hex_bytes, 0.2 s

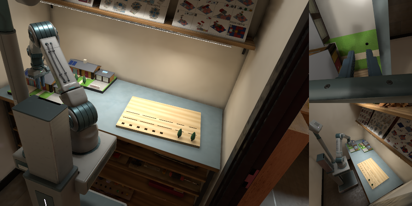R -605 741 1153, -1 100 1, -40 0 -92, 21. Base. Camera 854, 8 55 83, 99 -15 0

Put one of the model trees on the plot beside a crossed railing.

A537A07B98027F9896CF2800800800
